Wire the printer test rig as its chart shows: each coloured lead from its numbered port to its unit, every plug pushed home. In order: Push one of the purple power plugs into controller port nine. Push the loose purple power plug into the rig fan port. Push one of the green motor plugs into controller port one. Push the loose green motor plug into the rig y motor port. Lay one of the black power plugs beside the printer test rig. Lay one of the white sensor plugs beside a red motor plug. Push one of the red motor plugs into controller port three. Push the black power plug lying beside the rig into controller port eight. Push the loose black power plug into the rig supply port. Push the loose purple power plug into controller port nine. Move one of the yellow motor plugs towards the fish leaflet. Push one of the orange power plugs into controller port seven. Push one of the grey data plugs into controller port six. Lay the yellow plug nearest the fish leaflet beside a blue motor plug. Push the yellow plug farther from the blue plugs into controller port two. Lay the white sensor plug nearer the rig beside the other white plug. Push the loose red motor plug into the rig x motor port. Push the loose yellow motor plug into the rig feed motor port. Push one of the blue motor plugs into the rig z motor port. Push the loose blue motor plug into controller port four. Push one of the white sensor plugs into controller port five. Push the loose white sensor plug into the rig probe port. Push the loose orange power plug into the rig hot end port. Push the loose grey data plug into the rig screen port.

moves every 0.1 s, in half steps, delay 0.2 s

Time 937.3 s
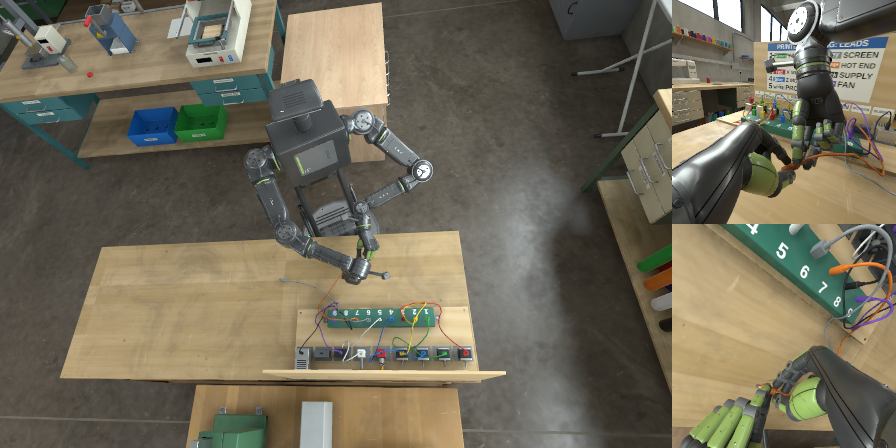C563 R467849374495564576466571438002t515537624i524554626m507553625r490540565l478539558e410791388 L471853379463565434434532568000t515464624i517444625m507455563r490457556l478458551e537822467

Rt501512496i498493497m499494497r500500497
Rt501510497i498494498m499495498r500500497l501501498
Rt501509498i499495498m500496498l500500498 Lt505485495i501513495
Rr500501498l500501498
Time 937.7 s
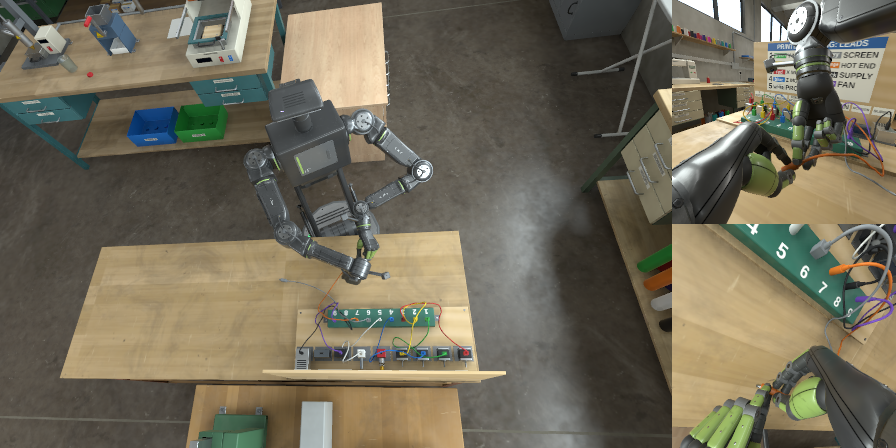C563 R467849374495564576466571438001t515537624i524554626m506553626r490540561l479540555e410791388 L471853379463565434434532568000t515464624i517444625m507455563r490457556l478458551e537822467

Rl500500499
Rt501510497i498494498m499495498r499502499
Rt501511496i498493498m499494497
hold
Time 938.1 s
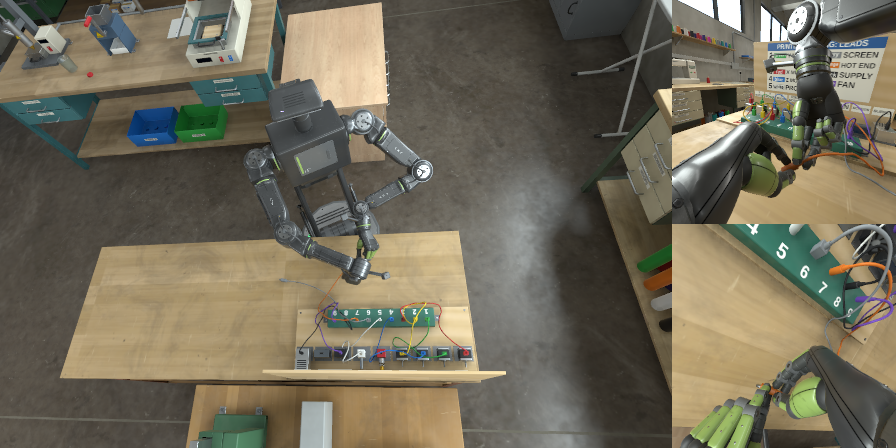C563 R467849374495564576466571438001t515538625i524554626m507553626r490541559l479540553e410791388 L471853379463565434434532568000t515464624i517444625m507455563r490457556l478458551e537822467

Rt501509497i499494498m500495498r500501499
Lt503492498i501507498
Rr500500501 Lt499500500i500501500
Lt500502500i500498500
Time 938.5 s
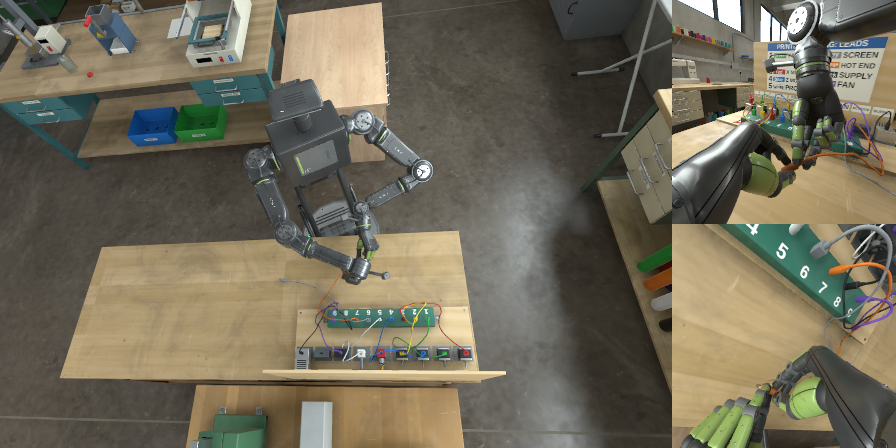C563 R467849374495564576466571438001t515538625i524554626m507553626r490542559l479540553e410791388 L471853379463565434434532568000t515464625i517444625m507455563r490457556l478458551e537822467

Lt500504500i499496500
Lt501506499i499492500m500500502r500501502l500501501
Lt501506499m500499504r500503503l500502504
Lm500500505r500502506l500501503
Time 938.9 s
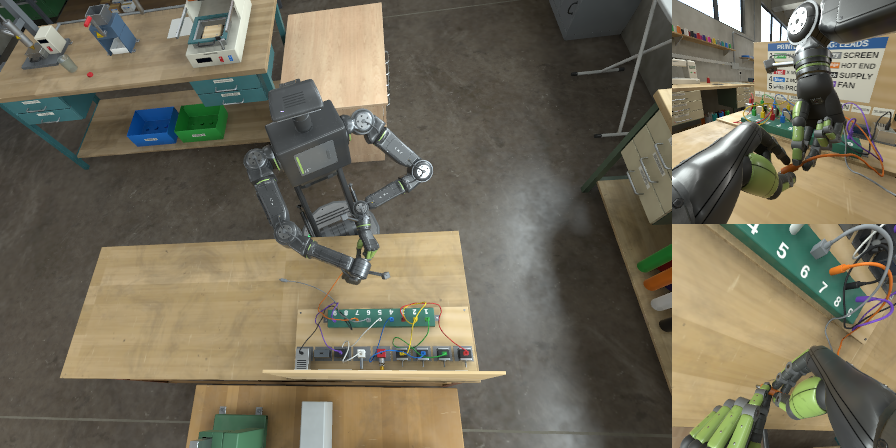C563 R467849374495564576466571438001t515538625i524553626m507553626r490542560l479540553e410791388 L471853379463565434434532568007t514469625i516439625m507455564r490457556l478459551e537822467

Lt500501500m500502507r500501504l501501505
Lt500499500
Rt500510497i499497499m499494497r500500499 Lr500500502l501501504
Rt500508497i499498499r500500498l500501499 Li499500500m499500502r500500502l500500502
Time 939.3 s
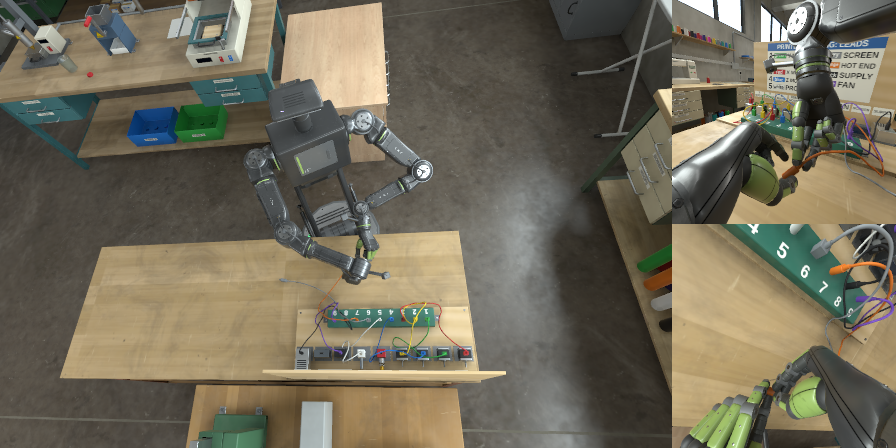C563 R467849374495564576466571438000t516539624i523550625m507553626r490542560l479540553e410791388 L471853379463565434434532568013t515473624i516435625m507456570r490460562l479460556e537822467

Rr500501498 Lm499500502r500500502l500500502
Rr500501498l500501499 Lr500500502
L497498504t500495500i500504500r500500502
L495500505m500499501
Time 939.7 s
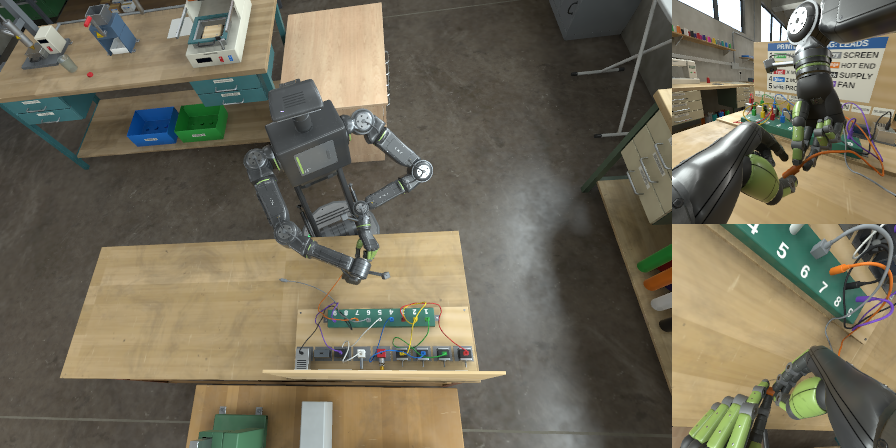C563 R467849374495564576466571438000t516539624i523550625m506553626r490542558l478541552e410791388 L471853379463565434434532568012t515473624i515435625m506457573r490460564l479461559e537822467

L492500507i500505500r500500501
Lt500502500i501505500
Li501505500
Li501505500
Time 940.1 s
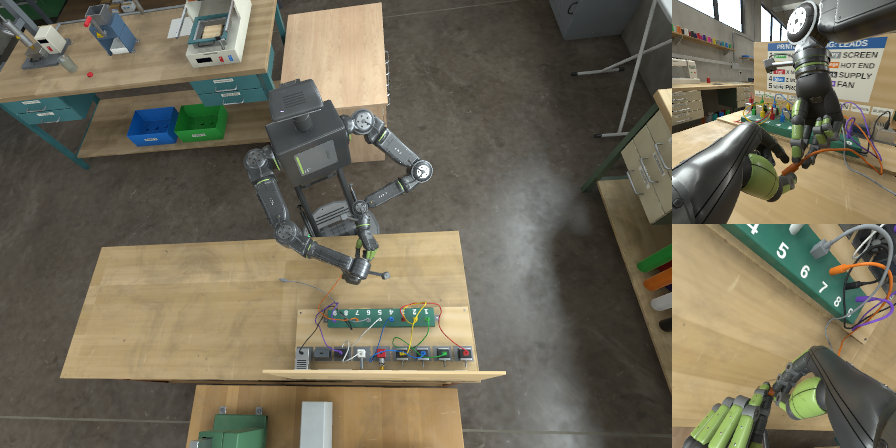C563 R467849374495564576466571438000t516539624i523550625m506553626r490543557l478541552e410791388 L470853380463565434434532568006t515469624i516440626m506456574r490460566l479461559e537822467

Lt500501500i500505500
Li500505500
Lt500499500i500504500
Rt500506499i500499500m500495498 Lt501493499i501505498m500500499
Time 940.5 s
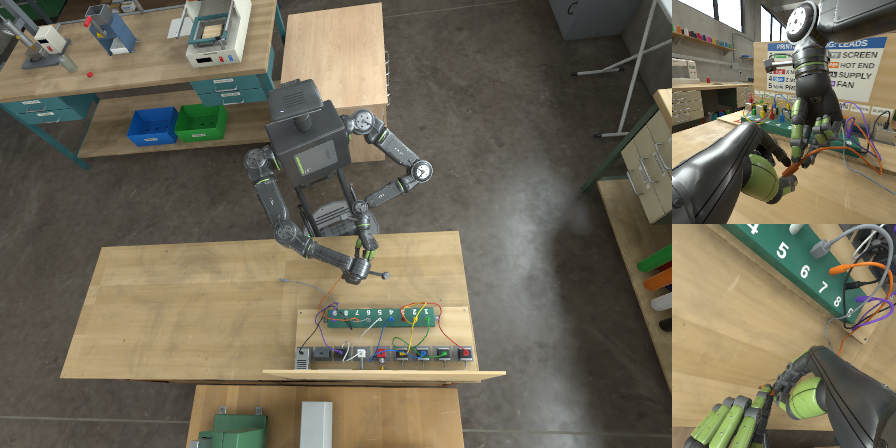C563 R467849374495564576466571438000t516539624i523550625m506553626r490543557l478541552e410791388 L470853380463565434434532568006t515472624i516446626m506456574r490460566l479461559e537822467

Rt500505499m500496498 Lt501488497i502510496m500500497r500500497l500500498
Rr500499501l501499501 Lt501486496i502511495l501500497
Rt500506498 Lt500495499i501503499m500500497r500500497
Rt500507498i499497499m499495498 Lt500497499i500502499m500500497r500500497l501500498
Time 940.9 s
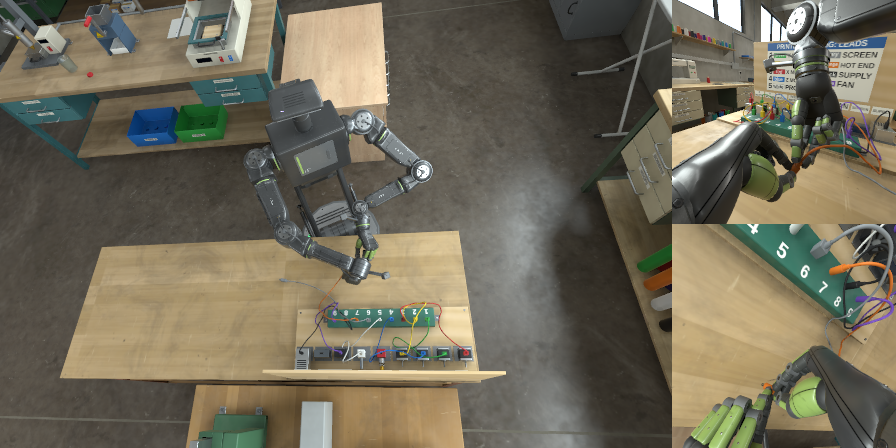C563 R467849374495564576466571438000t516540624i523551625m507553626r490543557l478541552e410791388 L470853380463565434434532568000t516465623i517452624m506456572r490460564l479461558e537822467

Rt500508497m499494497 Lt500496499i500503499m500500497l500500498
Rr500501499l500501499 Lt500509502i498482502m500500504r500499503l500500502
Rr500501498 Lt500509502l500501503
Li498484501m500500502
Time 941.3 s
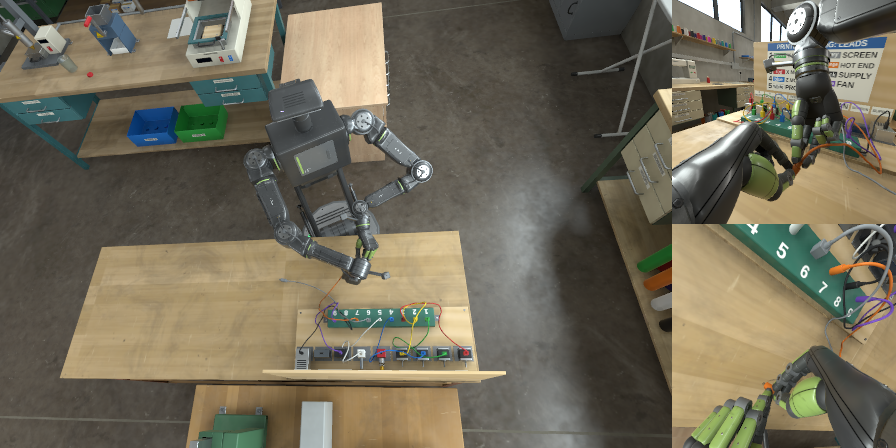C563 R467849374495564576466571438000t516540624i523550625m506553626r490542558l479541553e410791388 L470853380463565434434532568000t515465623i517449624m506456570r490460562l479461556e537822467

Rl500501499 Lm500500501r500500502l500500502
Lt500501500
Lr500501501
hold
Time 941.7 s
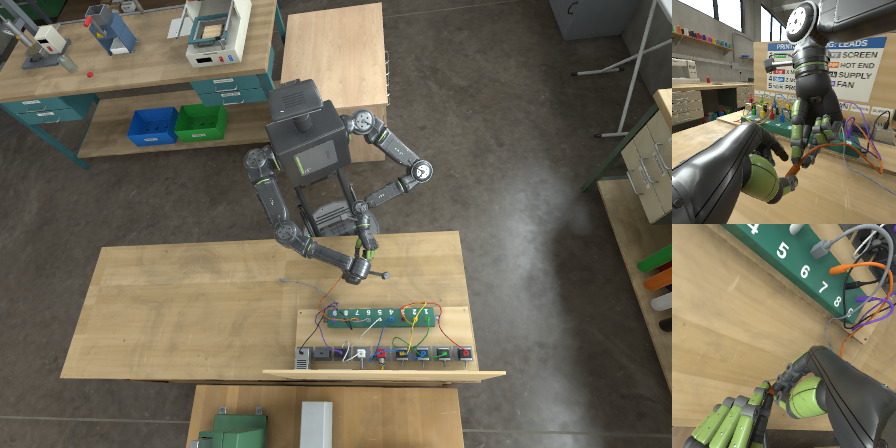C563 R467849374495564576466571438000t516540624i523550625m506553626r490543556l478542551e410791388 L470853380463565434434532568012t515473625i515434625m506456574r490459566l479461560e537822467

hold
L498500502498498508500
L498504502497494516500
L498506502498492520500e495512505
L496506501498494520500
L496506501498494520500
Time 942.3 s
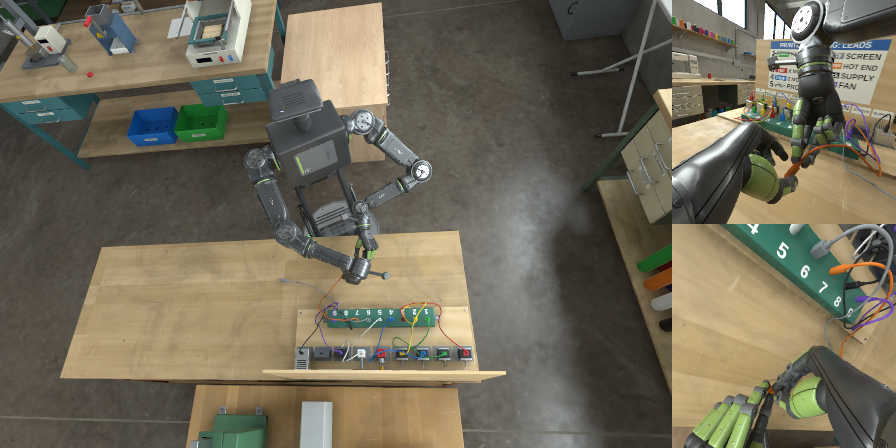C563 R467849374495564576466571438000t516540624i523550625m506553626r490543556l478542551e410792388 L470854380460562432430528566012t515473625i515434625m506456574r490460566l479461560e536824468

L496506501496494518500
L496502501498496512500
hold
hold
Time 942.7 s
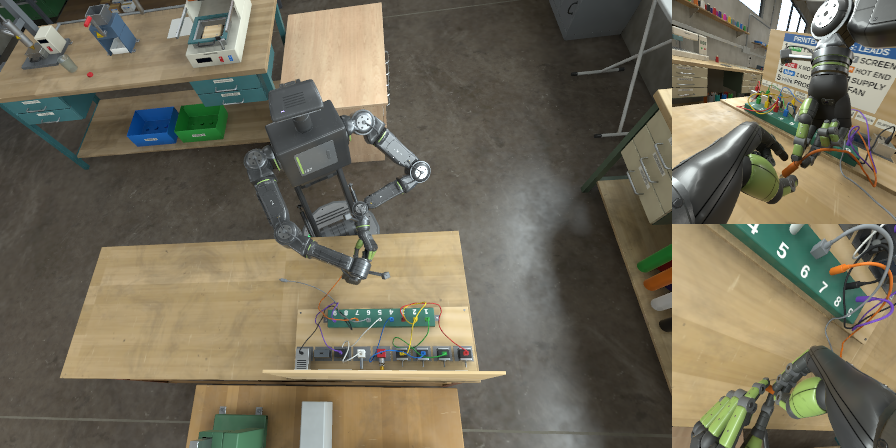C563 R467849374495564576466571438000t516540624i523550625m506553626r490543556l478542551e410792388 L469855380455554429424519562012t515473625i515434625m506456574r490460566l479461560e535827470

hold
Lt500494500i500504500
L498498500
Lt500494500i500504500
Lt500495500i501505500
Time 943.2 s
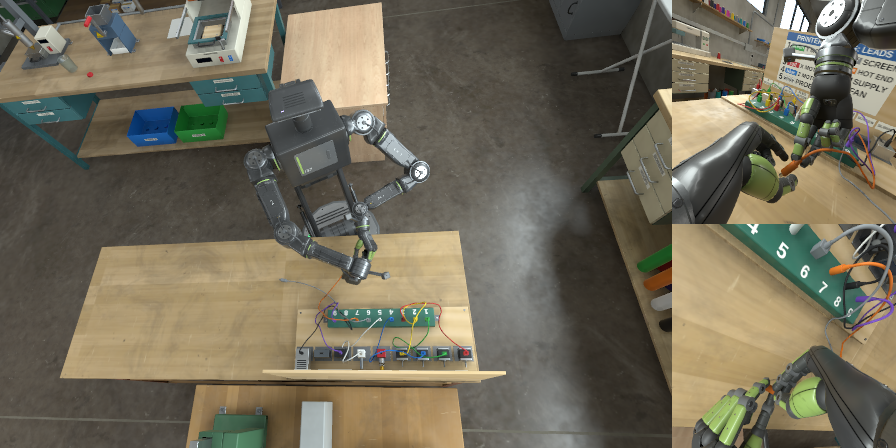C563 R467849374495564576466571438000t516540624i523550625m506553626r490543556l478542551e410792388 L469855380455554429424518562007t515469625i515436625m506456574r490460566l479461560e535827470

Lt500500499
Rt500509497 Lt500501499i500505500
Rt500507498l500499501 Li500505500
Rt500508498 Li500505500
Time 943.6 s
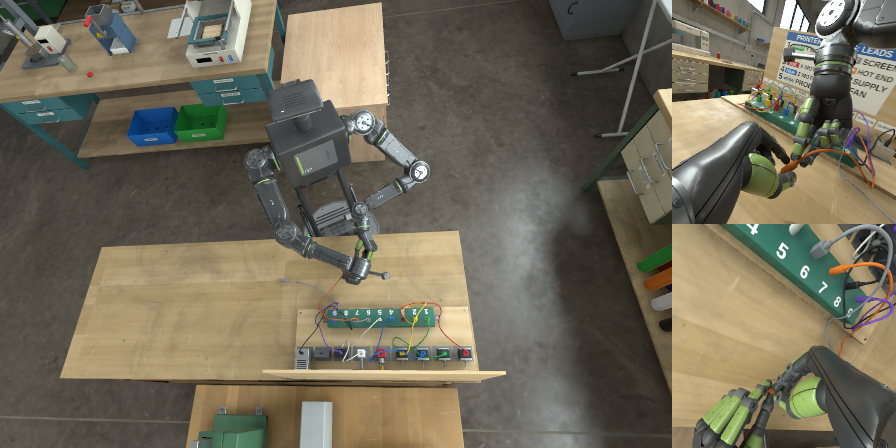C563 R467849374495564576466571438000t516540624i523550625m506553626r490543556l478542551e410792388 L469855380455554429424518562004t515467625i516441625m506456574r490460566l479461560e535827470

Rt500509497i499496499m500494497
Rl501500500 Lt501495499i501504498r500500499l500500499
Rt500509497m500493497 Lt501491498i501507497m500500497r500500497l500500497
Rt500510497i499496498l500501499 Lt501492498i501505498l501500497
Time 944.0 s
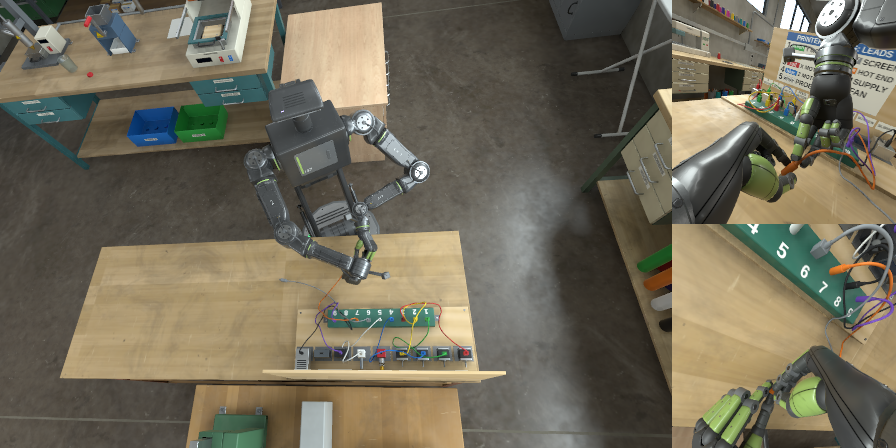C563 R467849374495564576466571438000t516540624i523550625m506553626r490543556l478541552e410792388 L469855380455554429424518562004t515469624i516444626m506456574r490460566l479461560e535827470

Li501506498m500500497r500500497
Lm500500497r500500497l501499497
Lm500500497
Lm500500497r500500497
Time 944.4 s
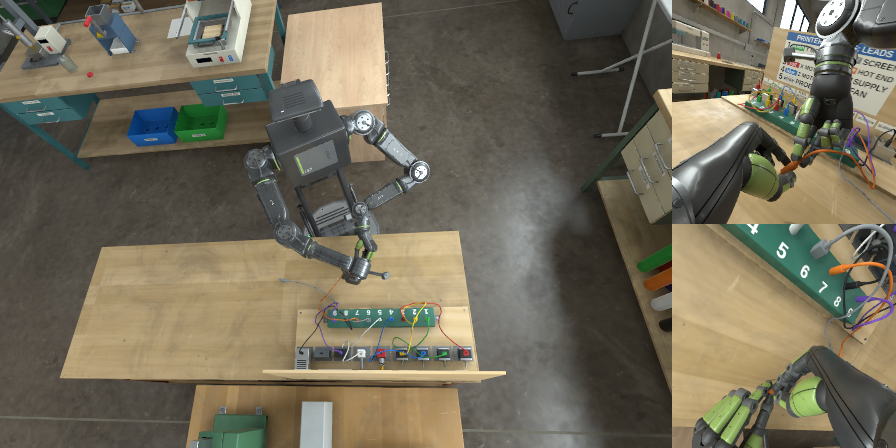C563 R467849374495564576466571438000t516540624i523550625m507553626r490543556l478542551e410792388 L469855380455554429424518562002t515467624i516444625m506456570r491460562l479461556e535827470

Rt500511496i499495498m499492496 Lm500500497r499499498l500499498
hold
hold
Lm500500499r500499499l500500499
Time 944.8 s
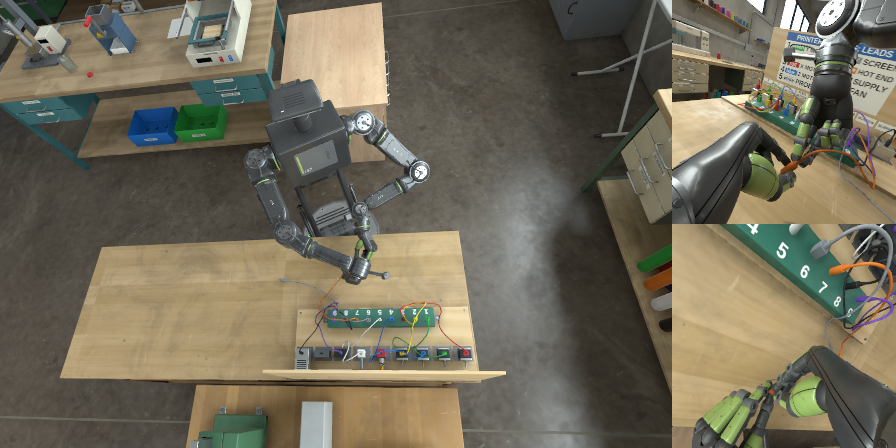C563 R467849374495564576466571438000t516541624i523549625m507553626r490543556l478542551e410792388 L469855380455554429424518562002t515467624i516444625m506456566r490459559l479459553e535827470

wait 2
Rt500509497i499497499m499494497l501499501
Rt499501498i500505500m499501498r500500503l501498503
Rt499491500i501513501m499509499r500497505l501498506
Rt499488500i502514501m499512499r500498505l501498507
Rt499488501i500511500m500511500
Rt500494500m500505500r500500502
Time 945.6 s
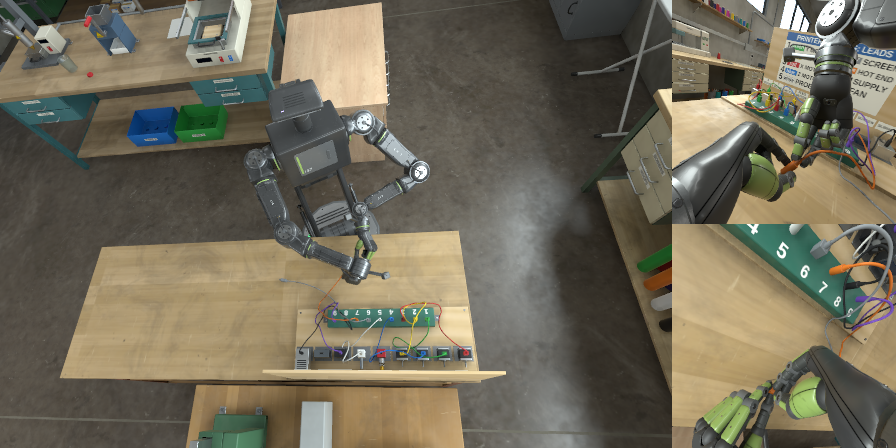C563 R467849374495564576466571438006t516537624i524558625m506558625r490541560l479540555e410792388 L469855380455554429424518562002t515467624i516444625m506456566r490458558l479459552e535827470

Rt500498500r500500502l500500501
Rr500500502l500500501
Rr500500502
Rr500500502
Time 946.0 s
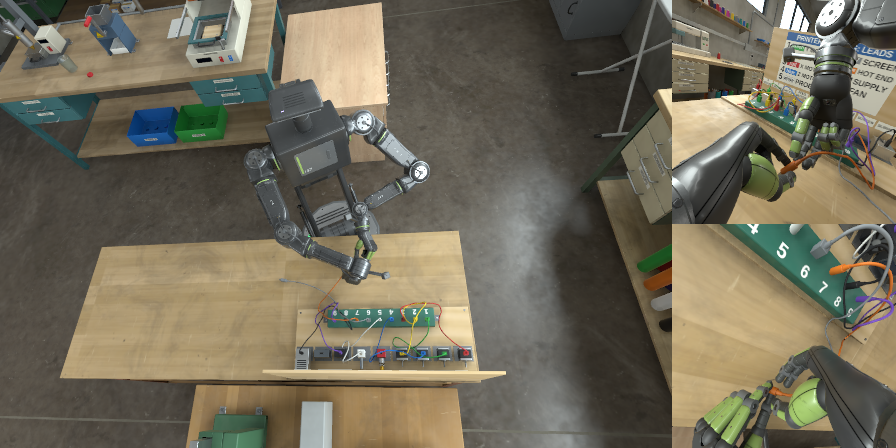C563 R467849374495564576466571438022t515528624i523565625m506566625r490540564l479539559e410792388 L469855380455554429424518562002t515467624i516444625m506456566r490458558l479459552e535827470

hold
hold
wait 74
R499498504498498508500
R501500506499496516500
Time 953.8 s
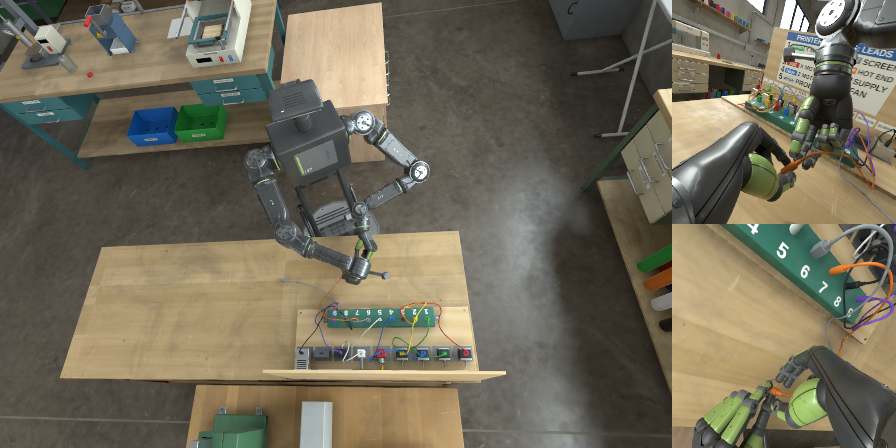C563 R467849374495564576466571438022t515528624i523565625m506566625r490540566l479539560e410792388 L469855380455554429424518562002t515467624i516444625m506456566r490458558l479459552e535827470

R503500507498494520500
R501500506497494522500
R501502506498494520500
R499502506498492520500
